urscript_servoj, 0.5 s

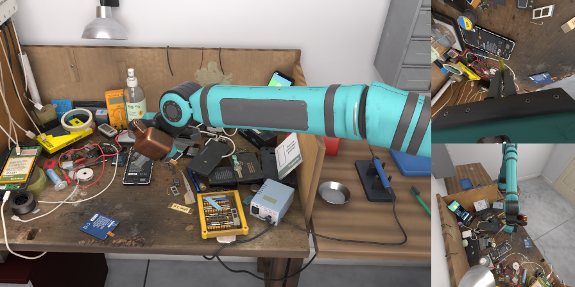R joints -63 28 77 9 41 -65, 490 892 98, 16 55 -82, -81 -41 -43, 8. Camera -267 688 745, 79 2 -62, 3 -100 1
servoj([-1.0981, 0.4890, 1.3404, 0.1602, 0.7163, -1.1278])
rq_move(237)

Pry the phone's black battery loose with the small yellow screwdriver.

servoj([-1.1471, 0.5118, 1.2955, -0.1100, 0.8737, -1.2829])
rq_move(255)
